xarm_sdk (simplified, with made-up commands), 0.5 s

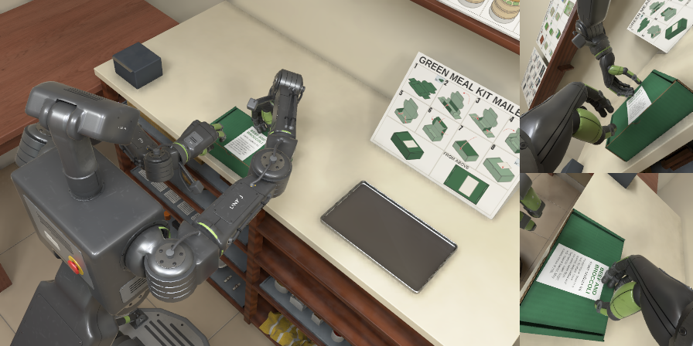R 599 38 940, -4 -23 -97, 20 95 -23, 31, tips 15 24 125, 21 71 125, 4 70 125, -12 70 122, -27 72 109. L 442 85 979, 63 25 -73, -77 12 -62, 18, tips 15 -31 125, 24 -64 125, 6 -64 125, -10 -40 66, -21 -39 60. Base. Camera -273 -686 2084, 50 42 -76, 68 -73 5
right.set_servo_cartesian([599.4, 38.3, 939.5, -166.5, 0.2, 168.4])
right.set_gripper_position(274)
right.move_thumb(15.3, 24.1, 124.7)
right.move_index(21.2, 70.5, 124.7)
right.move_middle(4.0, 69.7, 125.4)
right.move_ring(-12.2, 69.8, 121.9)
right.move_little(-27.2, 72.3, 109.2)
left.set_servo_cartesian([441.5, 84.9, 979.1, -139.7, 15.6, -86.2])
left.set_gripper_position(159)
left.move_thumb(14.6, -30.6, 124.5)
left.move_index(24.0, -63.5, 125.4)
left.move_middle(6.0, -63.6, 125.0)
left.move_ring(-9.6, -40.2, 65.7)
left.move_little(-21.1, -39.4, 59.8)
base.move(0.0, 0.0, 0.0)

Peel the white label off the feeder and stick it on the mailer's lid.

right.set_servo_cartesian([599.2, 37.1, 935.3, -166.1, 0.1, 168.5])
right.set_gripper_position(284)
right.move_thumb(15.5, 24.2, 124.7)
right.move_index(21.1, 73.0, 126.9)
right.move_middle(4.0, 69.2, 125.6)
left.set_servo_cartesian([441.3, 86.2, 979.4, -140.0, 15.7, -85.9])
left.set_gripper_position(165)
left.move_thumb(14.4, -30.4, 124.5)
left.move_index(24.0, -62.7, 125.4)
left.move_ring(-9.7, -40.2, 65.3)
left.move_little(-21.7, -39.5, 59.3)
base.move(-0.1, 0.1, 0.0)
